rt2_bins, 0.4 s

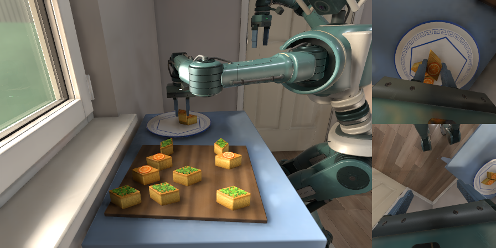R 336 -105 1068, 0 0 -100, 0 100 0, 110. L 468 311 833, 1 -1 -100, 78 63 0, 33. Base. Camera -118 964 1163, 60 -69 -40, -77 -64 -5

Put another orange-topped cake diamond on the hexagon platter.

0 128 128 128 128 128 128 0 128 126 104 129 129 128 183 128 128 128
